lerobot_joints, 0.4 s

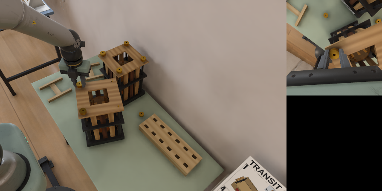R joints -28 19 -1 121 1 40 160, 418 189 277, 0 0 -100, 72 -69 0, 25. Torso joints 592. Base. Camera 214 -436 985, 42 46 -78, 78 -62 6
{"j1.pos": -27.9, "j2.pos": 19.1, "j3.pos": -1.5, "j4.pos": 120.5, "j5.pos": 0.7, "j6.pos": 40.3, "j7.pos": 159.6, "grip.pos": 23, "t1.pos": 592.2, "forward.pos": 0.0, "left.pos": 0.0, "turn_left.pos": 0.0}

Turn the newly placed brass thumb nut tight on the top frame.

{"j1.pos": -25.7, "j2.pos": 18.9, "j3.pos": 1.1, "j4.pos": 120.7, "j5.pos": -0.6, "j6.pos": 40.3, "j7.pos": 148.6, "grip.pos": 33, "t1.pos": 592.2, "forward.pos": 0.0, "left.pos": 0.1, "turn_left.pos": 0.0}
